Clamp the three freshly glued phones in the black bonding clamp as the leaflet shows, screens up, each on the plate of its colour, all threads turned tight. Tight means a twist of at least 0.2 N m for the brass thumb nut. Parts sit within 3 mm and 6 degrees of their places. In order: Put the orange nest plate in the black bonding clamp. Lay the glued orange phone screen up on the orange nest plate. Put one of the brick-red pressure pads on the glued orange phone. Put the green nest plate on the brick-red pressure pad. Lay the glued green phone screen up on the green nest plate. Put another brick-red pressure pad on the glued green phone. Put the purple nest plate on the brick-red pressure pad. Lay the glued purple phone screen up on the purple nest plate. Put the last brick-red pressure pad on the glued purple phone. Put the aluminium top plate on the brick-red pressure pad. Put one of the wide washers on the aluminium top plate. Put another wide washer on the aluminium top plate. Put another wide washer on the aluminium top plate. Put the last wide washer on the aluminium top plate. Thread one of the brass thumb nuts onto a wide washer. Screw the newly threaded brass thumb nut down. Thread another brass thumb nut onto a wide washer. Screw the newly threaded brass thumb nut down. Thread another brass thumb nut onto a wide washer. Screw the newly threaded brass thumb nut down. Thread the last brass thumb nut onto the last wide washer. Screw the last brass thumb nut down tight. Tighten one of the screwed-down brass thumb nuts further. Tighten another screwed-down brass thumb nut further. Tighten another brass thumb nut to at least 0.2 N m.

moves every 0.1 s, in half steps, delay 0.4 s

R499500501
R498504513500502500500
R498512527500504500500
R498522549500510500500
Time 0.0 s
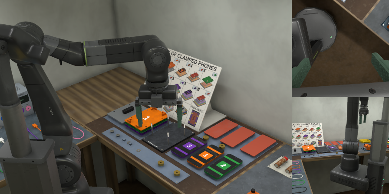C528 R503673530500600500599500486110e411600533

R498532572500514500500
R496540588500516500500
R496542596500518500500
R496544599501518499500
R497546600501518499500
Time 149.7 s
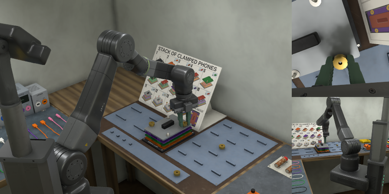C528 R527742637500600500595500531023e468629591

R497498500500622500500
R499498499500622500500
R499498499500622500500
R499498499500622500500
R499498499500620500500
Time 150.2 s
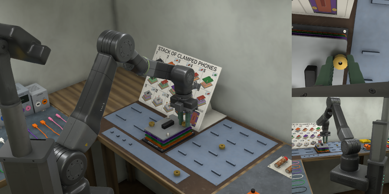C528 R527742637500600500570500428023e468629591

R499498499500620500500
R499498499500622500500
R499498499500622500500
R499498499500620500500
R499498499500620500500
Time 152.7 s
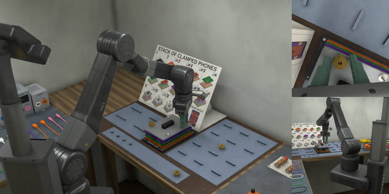C528 R527742637500600500491500400033e468629591

R497498500500378500500
R497498500500380500500
R497498497500380500500
R497498497500380500500
R499498499500378500500
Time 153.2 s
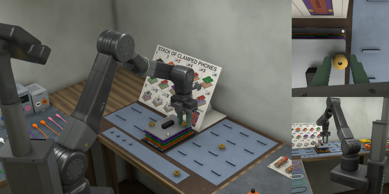C528 R527742637500600500586500448033e468629591

R499498499500378500500
R499498499500380500500
R499498499501380499500
R499498499501378499500
R497498497500378500500
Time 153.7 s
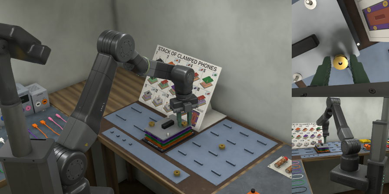C528 R527742637500600500589500545033e468629591

R496498499500380500500
R497498500500380500500
R499498499500388500483
R499498499500428500500
hold
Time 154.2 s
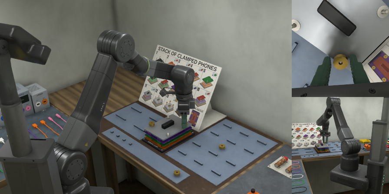C528 R527742637500600500498500600033e468629591

R499498499501496499500
hold
hold
R499498499500550500500
R499498499500600500500
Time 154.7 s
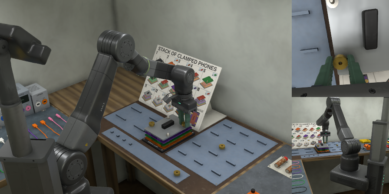C528 R527742637500600500438500578025e468629591

R499498499500620500500
R499498499500620500500
R499498499500620500500
R499498499500622500500
R499498499500622500500
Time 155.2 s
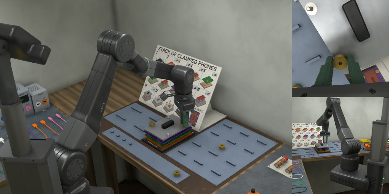C528 R527742637500600500480500598025e468629591

R499498499500620500500
R499498499500620500500
R499498499500622500500
R499498499500622500500
R499498499500622500500
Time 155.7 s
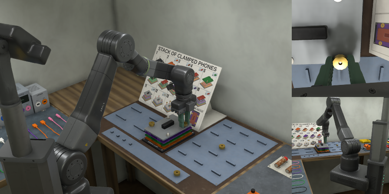C528 R527742637500600500586500552025e468629591

R499498499500620500500
R499498499500620500500
R499498499500622500500
R499498499500622500500
R499498499500620500500
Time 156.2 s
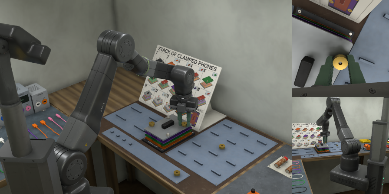C528 R527742637500600500584500445025e468629591

R499498499500620500500
R499498499500622500500
R499498499500622500500
R499498499500622500500
R499498499500620500500
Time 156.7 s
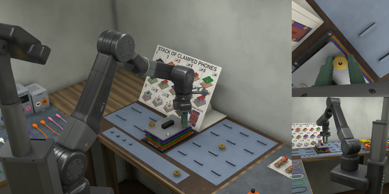C528 R527742637500600500487500401025e468629591

R499498499500620500500
R499498499500622500500
R499498499500622500500
R499498499500612500510
R499498499500572500508
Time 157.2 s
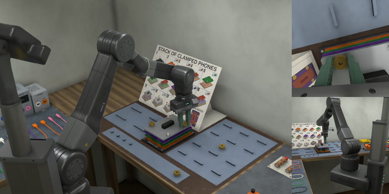C528 R527742637500600500409500458025e468629591

hold
hold
R496498499
hold
hold
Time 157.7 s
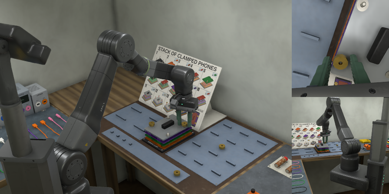C528 R527742637500600500410500543034e468629591

hold
R499498499500450500500
R499498499500400500500
R497498497500382500500
R497498497500380500500
R499498499500378500500
R499498499500378500500
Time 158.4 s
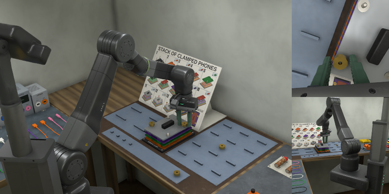C528 R527742637500600500405500530033e468629591

R499498499500380500500
R497498500500380500500
R497498500500380500500
R497498497500380500500
R497498497501378501500
